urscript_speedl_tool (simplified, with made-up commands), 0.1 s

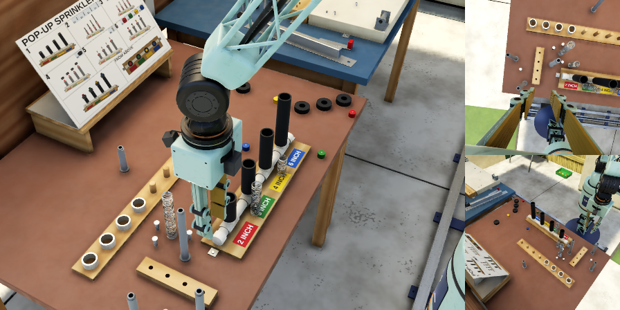R -40 847 696, 1 100 2, 47 -2 88, 45. Camera 1109, 0 69 72, 100 0 0

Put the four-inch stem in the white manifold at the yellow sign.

speedl(in_tool([-0.044, -0.199, 0.125, 0.00, 0.00, 0.00]), a=5)
rq_move(190)
